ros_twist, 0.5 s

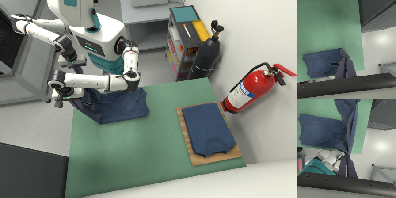R 325 41 1102, 5 -7 -100, 62 -78 9, 4. L 494 174 1102, 6 -7 -100, 61 -79 9, 7. Base. Camera 595 689 1823, -40 -24 -88, -48 87 -2

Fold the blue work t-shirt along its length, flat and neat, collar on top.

right_twist: {linear: {x: -0.017, y: 0.021, z: 0.002}, angular: {x: 0.03, y: 0.02, z: 0.00}}
right_gripper: {position: 0.002}
left_twist: {linear: {x: -0.017, y: 0.021, z: 0.002}, angular: {x: -0.03, y: -0.02, z: 0.00}}
left_gripper: {position: 0.008}
cmd_vel: {linear: {x: 0.000, y: 0.000}, angular: {z: 0.000}}
